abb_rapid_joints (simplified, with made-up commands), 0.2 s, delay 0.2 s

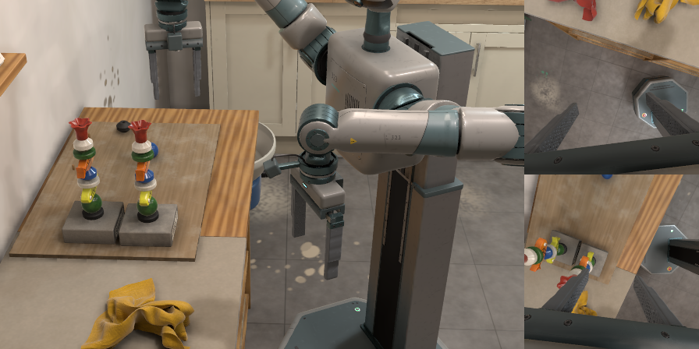R joints 143 23 -122 100 136 -79 160, 527 -106 1235, 1 0 -100, -98 20 -1, 85. L joints -10 116 21 114 117 -88 30, 443 478 1148, 0 0 -100, 0 -100 0, 128. Torso joints 704. Base. Camera 968 1493 2018, -33 -79 -52, -92 38 0
T_ROB_R: MoveAbsJ [143.2,23.0,-122.1,100.2,136.3,-79.1,160.2], v10, fine, tool0;
T_ROB_R: g_MoveTo 84.8;
T_ROB_L: MoveAbsJ [-10.1,115.5,20.6,113.7,116.7,-88.0,30.2], v10, fine, tool0;
T_ROB_L: g_MoveTo 128.0;
Set_torso [703.5];
Set_base [0.0,0.0,0.0];

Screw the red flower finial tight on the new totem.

T_ROB_R: MoveAbsJ [143.5,23.1,-122.2,100.4,136.8,-79.3,160.1], v10, fine, tool0;
T_ROB_L: MoveAbsJ [-10.0,115.5,20.6,113.8,116.6,-88.0,30.3], v10, fine, tool0;
Set_base [0.1,0.1,0.0];
